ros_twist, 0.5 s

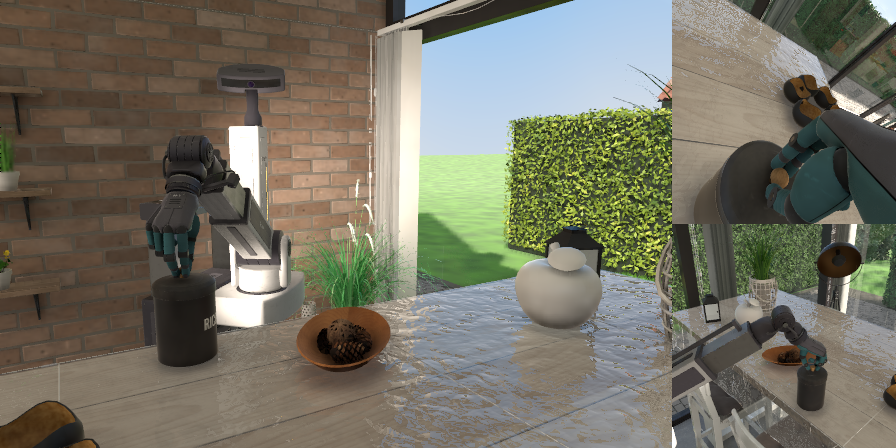R 203 -642 1280, 0 1 -100, 23 -97 -1, 14, tips 15 33 121, 23 62 122, 6 63 123, -8 30 74, -17 31 65. Camera 702 -1371 1494, -28 95 -16, 96 28 0

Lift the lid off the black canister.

twist: {linear: {x: 0.000, y: -0.001, z: 0.066}, angular: {x: 0.00, y: 0.00, z: 0.00}}
gripper: {position: 0.000}
thumb: {thumb_x: -0.002, thumb_y: -0.004, thumb_z: 0.003}
index: {index_x: 0.000, index_y: 0.000, index_z: 0.000}
middle: {middle_x: -0.001, middle_y: 0.002, middle_z: 0.002}
ring: {ring_x: 0.001, ring_y: -0.003, ring_z: -0.010}
little: {little_x: 0.000, little_y: 0.000, little_z: -0.008}
